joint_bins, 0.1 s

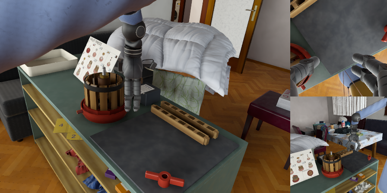R joints 121 26 -116 119 -66 19 -58, 650 -57 200, 0 1 -100, -53 -85 -1, 74, tips 0 -55 177, 15 41 178, -15 41 178. Torso joints 602. Base. Camera 229 -636 600, 57 68 -47, 78 -62 6

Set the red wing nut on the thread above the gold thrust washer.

127 135 124 132 128 124 129 103 128 131 128 128 126 128 128 127 128 128 128 128 128
